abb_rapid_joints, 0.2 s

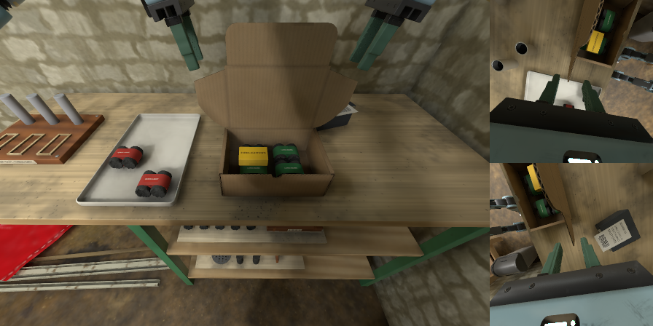R joints 142 20 -76 45 99 -111 -59, 645 -205 1068, -1 20 -98, 100 0 -1, 36. L joints 145 17 -83 53 108 -104 -44, 627 124 1070, 1 -21 -98, -100 -8 0, 43. Torso joints 294. Base. Head 3 46. Camera 228 4 1195, 69 4 -72, 5 -100 0
T_ROB_R: MoveAbsJ [142.2,20.4,-75.7,44.7,99.3,-111.5,-59.4], vmax, fine, tool0;
T_ROB_R: g_MoveTo 35.6;
T_ROB_L: MoveAbsJ [145.4,17.1,-83.1,52.8,108.4,-103.9,-43.9], vmax, fine, tool0;
T_ROB_L: g_MoveTo 43.4;
Set_torso [294.3];
Set_base [0.0,0.0,0.0];
Set_head [3.0,46.4];

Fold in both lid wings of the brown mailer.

T_ROB_L: MoveAbsJ [145.4,17.1,-83.1,52.7,108.4,-104.0,-44.0], vmax, fine, tool0;
T_ROB_L: g_MoveTo 41.9;
Set_base [0.0,-0.1,0.0];
Set_head [3.0,46.5];
